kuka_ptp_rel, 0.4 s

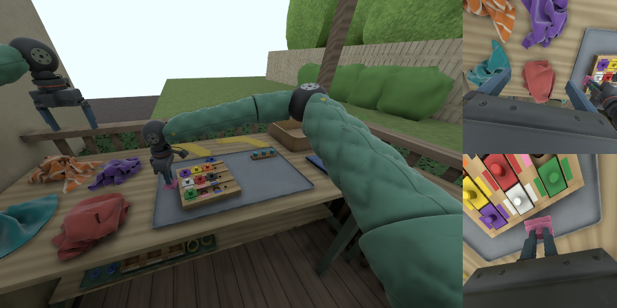R joints 103 13 -102 103 -80 78 0, 661 163 888, 1 0 -100, -100 5 -1, 14. L joints 116 63 -98 99 104 -103 37, 739 451 1107, 0 0 -100, 0 -100 0, 110. Torso joints 530. Camera 146 -10 1314, 84 -14 -53, -16 -99 0

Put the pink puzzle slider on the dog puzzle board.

R: PTP_REL {A1 1.32, A2 5.67, A3 -0.90, A4 4.36, A5 0.35, A6 -0.30, A7 14.41}
R: GRIP(0.4)
L: PTP_REL {A1 -0.04, A2 0.03, A3 -0.02, A4 -0.01, A5 -0.02, A6 0.05, A7 -0.05}
